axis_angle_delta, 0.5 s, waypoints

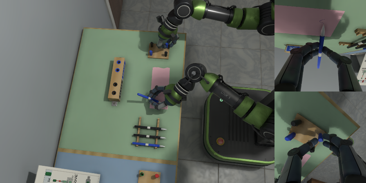R 516 -182 38, 0 0 -100, -76 -64 0, 11, tips 0 -14 145, 12 14 146, -12 14 146. L 557 91 47, 74 1 -67, -1 100 0, 4, tips 0 12 145, 12 -9 146, -12 -9 146. Base. Camera 481 443 1145, 12 -32 -94, -99 -12 -9

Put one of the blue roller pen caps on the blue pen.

right position: 0.0 0.0 0.0; rotation: -0.08 -0.96 -0.27 0.1; gripper: 0.6; thumb: 0.0 0.1 0.0; index: 0.0 -0.2 0.0; middle: 0.0 -0.8 0.0
left position: 1.2 -1.0 0.1; rotation: -0.18 -0.97 -0.14 0.2; gripper: 0.0; thumb: 0.0 -1.5 -0.7; index: 0.0 1.1 -0.5; middle: 0.0 1.2 -0.5
base: 0.0 0.0 0.0
